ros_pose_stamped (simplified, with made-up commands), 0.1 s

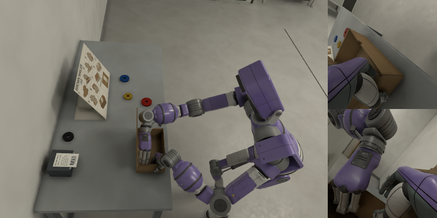R 632 70 882, 6 42 -91, 0 91 42, 37, tips 15 21 124, 21 72 125, 4 72 125, -13 73 122. L 574 97 814, 38 27 -89, 2 96 29, 4, tips 14 -39 123, 17 -58 124, 4 -57 123, -12 -54 120. Base. Camera 684 690 2054, -11 -63 -77, -99 4 11
right_pose: {position: {x: 0.6322, y: 0.0700, z: 0.8817}, orientation: {x: 0.005, y: 0.976, z: 0.214, w: 0.032}}
right_gripper: {position: 0.0366}
right_thumb: {thumb_x: 0.0153, thumb_y: 0.0207, thumb_z: 0.1241}
right_index: {index_x: 0.0208, index_y: 0.0722, index_z: 0.1254}
right_middle: {middle_x: 0.0040, middle_y: 0.0724, middle_z: 0.1249}
right_ring: {ring_x: -0.0127, ring_y: 0.0729, ring_z: 0.1219}
left_pose: {position: {x: 0.5738, y: 0.0969, z: 0.8144}, orientation: {x: 0.039, y: 0.970, z: 0.144, w: 0.190}}
left_gripper: {position: 0.0036}
left_thumb: {thumb_x: 0.0143, thumb_y: -0.0388, thumb_z: 0.1228}
left_index: {index_x: 0.0165, index_y: -0.0577, index_z: 0.1235}
left_middle: {middle_x: 0.0042, middle_y: -0.0570, middle_z: 0.1233}
left_ring: {ring_x: -0.0119, ring_y: -0.0536, ring_z: 0.1201}
base: {forward: 0.0000, left: 0.0000, turn_left: 0.000}

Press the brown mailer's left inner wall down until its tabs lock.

right_pose: {position: {x: 0.6348, y: 0.0708, z: 0.8744}, orientation: {x: 0.006, y: 0.976, z: 0.213, w: 0.035}}
right_thumb: {thumb_x: 0.0154, thumb_y: 0.0206, thumb_z: 0.1242}
right_index: {index_x: 0.0207, index_y: 0.0723, index_z: 0.1254}
right_middle: {middle_x: 0.0033, middle_y: 0.0722, middle_z: 0.1255}
left_pose: {position: {x: 0.5746, y: 0.0997, z: 0.8085}, orientation: {x: 0.038, y: 0.971, z: 0.147, w: 0.187}}
left_gripper: {position: 0.0000}
left_thumb: {thumb_x: 0.0201, thumb_y: -0.0733, thumb_z: 0.1035}
left_index: {index_x: 0.0200, index_y: -0.0377, index_z: 0.1146}
left_middle: {middle_x: 0.0047, middle_y: -0.0500, middle_z: 0.1203}
left_ring: {ring_x: -0.0115, ring_y: -0.0516, ring_z: 0.1193}
base: {forward: 0.0000, left: -0.0001, turn_left: 0.000}
